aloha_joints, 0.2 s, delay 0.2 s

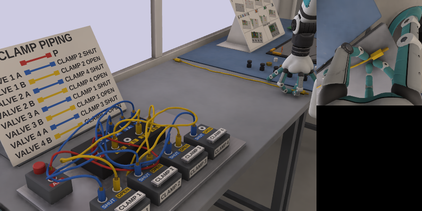R joints 51 53 101 0 26 -141, 390 -403 -1, 0 0 -100, 0 100 0, 18, tips 0 -17 132, 107 -35 134, 10 14 132, -10 14 132, -113 -37 129. Torso joints 802. Base. Camera -2 843 558, 57 -69 -45, -77 -64 -1
[0.885, 0.933, 1.755, 0.002, 0.453, -2.454, 0.11, 0.000, -0.017, 0.132, 0.107, -0.035, 0.134, 0.010, 0.014, 0.132, -0.010, 0.014, 0.132, -0.113, -0.037, 0.129, 0.802, 0.000, 0.000, 0.000]

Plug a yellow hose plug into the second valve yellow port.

[0.884, 0.934, 1.756, 0.002, 0.450, -2.453, 0.05, 0.000, -0.012, 0.132, 0.113, -0.037, 0.129, 0.007, 0.010, 0.132, -0.007, 0.010, 0.132, -0.112, -0.036, 0.129, 0.802, 0.000, 0.000, 0.000]
